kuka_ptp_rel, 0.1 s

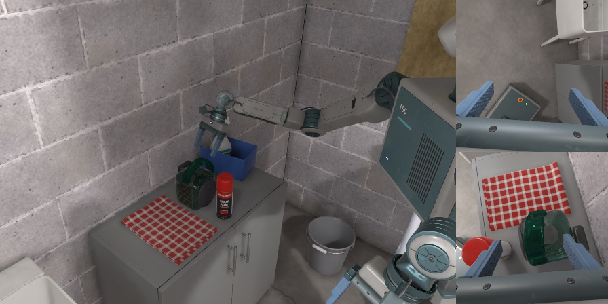R joints 23 47 78 -115 83 -45, 628 -543 272, 40 30 -87, 61 -79 0, 88. L joints 4 103 137 -90 69 84, 414 383 488, 31 -5 -95, 54 -81 22, 110. Torso joints 933. Camera 689 735 1074, -10 -84 -54, -99 10 3

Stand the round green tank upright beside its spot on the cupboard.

R: PTP_REL {A1 -0.03, A2 -0.90, A3 -1.02, A4 -0.75, A5 -0.65, A6 -0.84}
L: PTP_REL {A1 -0.18, A2 0.28, A3 -0.04, A4 0.06, A5 -0.31, A6 0.01}
